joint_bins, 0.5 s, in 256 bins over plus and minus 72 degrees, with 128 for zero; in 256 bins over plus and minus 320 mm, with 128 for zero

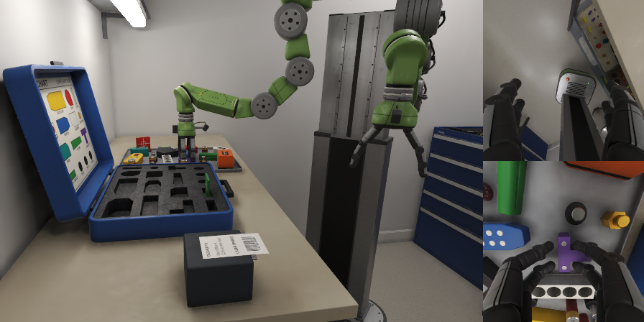R joints 64 -15 46 70 135 127 17, 247 -543 886, 0 0 -100, 59 80 0, 28, tips 18 -22 147, 18 22 146, -18 22 147, -18 -22 147. L joints 6 -49 85 80 69 -158 164, 370 229 1026, 0 0 -100, 19 -98 0, 126, tips 18 74 147, 18 -74 147, -18 -74 147, -18 74 147. Torso joints 811. Base. Camera 1179 376 1225, -79 -55 -26, -58 82 3

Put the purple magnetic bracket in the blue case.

128 129 127 128 129 127 129 40 128 130 128 128 126 128 128 126 128 128 130 128 128 128 128 128 128 128 128 255 128 128 128 128 128 128 128 128 128 128 128 128 128 128 128 128
